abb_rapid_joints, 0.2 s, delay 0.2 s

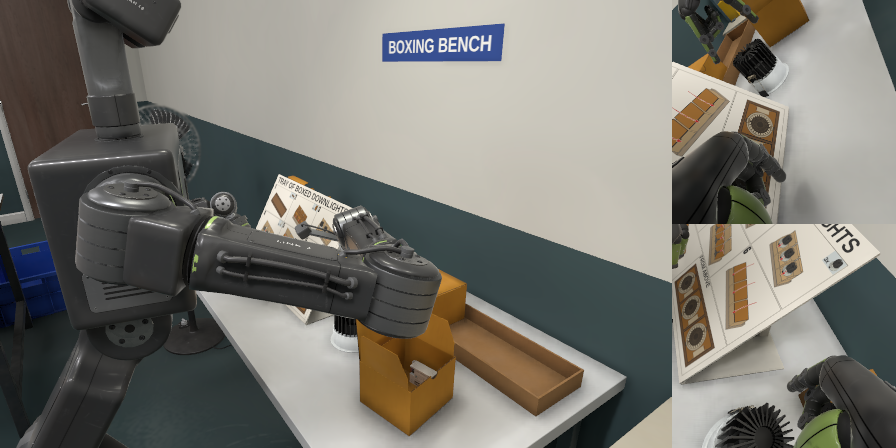R joints 75 22 -93 105 60 -51 31, 406 77 123, -7 4 -100, 50 87 0, 65, tips 15 -7 124, 15 101 125, 6 43 74, -10 40 66, -21 40 59. L joints -40 30 32 131 71 -76 -49, 231 320 53, -1 0 -100, -67 74 0, 36, tips 15 -12 124, 15 -82 125, 7 -43 74, -10 -40 66, -21 -39 59. Torso joints 449. Base. Camera 134 -746 613, 26 90 -36, 95 -30 -3
T_ROB_R: MoveAbsJ [74.7,21.6,-93.1,104.9,59.5,-50.5,31.4], vmax, fine, tool0;
T_ROB_R: g_MoveTo 64.5;
T_ROB_R: Set_thumb [14.7,-7.2,124.3];
T_ROB_R: Set_index [14.6,101.3,125.1];
T_ROB_R: Set_middle [6.2,43.4,74.2];
T_ROB_R: Set_ring [-9.8,40.4,65.8];
T_ROB_R: Set_little [-21.1,39.5,59.4];
T_ROB_L: MoveAbsJ [-39.7,30.3,32.1,131.0,70.6,-76.0,-49.3], vmax, fine, tool0;
T_ROB_L: g_MoveTo 35.9;
T_ROB_L: Set_thumb [14.8,-11.8,124.1];
T_ROB_L: Set_index [14.7,-82.0,125.4];
T_ROB_L: Set_middle [6.5,-43.3,74.4];
T_ROB_L: Set_ring [-9.9,-40.3,66.4];
T_ROB_L: Set_little [-21.4,-38.7,59.5];
Set_torso [449.2];
Set_base [0.0,0.0,0.0];

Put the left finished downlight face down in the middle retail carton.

T_ROB_R: MoveAbsJ [69.9,21.0,-95.0,101.5,55.1,-47.0,30.4], vmax, fine, tool0;
T_ROB_R: g_MoveTo 64.3;
T_ROB_R: Set_thumb [14.8,-7.5,124.3];
T_ROB_R: Set_index [15.3,101.4,125.5];
T_ROB_R: Set_middle [6.2,43.5,73.9];
T_ROB_R: Set_ring [-9.8,40.4,65.0];
T_ROB_R: Set_little [-21.4,39.6,59.3];
T_ROB_L: Set_thumb [14.7,-12.0,124.1];
T_ROB_L: Set_index [14.6,-82.8,125.4];
T_ROB_L: Set_middle [6.6,-43.4,73.7];
T_ROB_L: Set_little [-21.2,-38.7,59.6];
Set_base [-0.1,0.1,0.0];
